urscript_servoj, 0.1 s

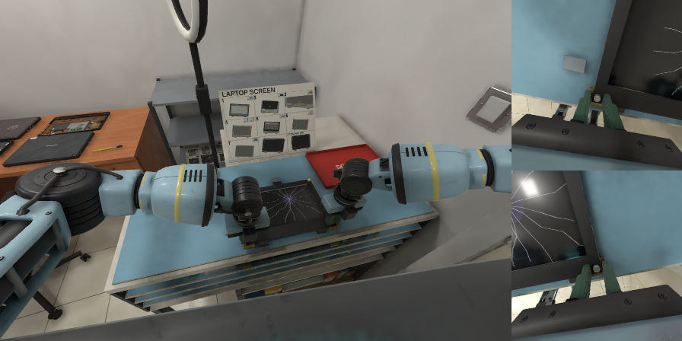R joints 103 55 -124 110 80 -60 53, 393 -305 33, 1 -1 -100, 8 -100 1, 22. L joints 88 8 -105 94 -103 75 -86, 370 -25 33, 1 1 -100, 8 -100 -1, 22. Torso joints 510. Base. Head -8 45. Camera 104 -11 587, 70 -10 -71, -14 -99 0
servoj([1.7986, 0.9577, -2.1654, 1.9245, 1.3917, -1.0516, 0.9226]) # right
rq_move(204) # right
servoj([1.5429, 0.1331, -1.8380, 1.6422, -1.7999, 1.3044, -1.4932]) # left
rq_move(204) # left
set_torso([0.510])
set_base([0.000, 0.000, 0.0000])
set_head([-0.1405, 0.7844])

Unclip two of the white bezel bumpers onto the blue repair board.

servoj([1.7913, 0.9529, -2.1648, 1.9135, 1.3922, -1.0458, 0.9178]) # right
servoj([1.5383, 0.1300, -1.8400, 1.6323, -1.8015, 1.3002, -1.4991]) # left
set_base([0.000, 0.000, 0.0003])
set_head([-0.1430, 0.7853])
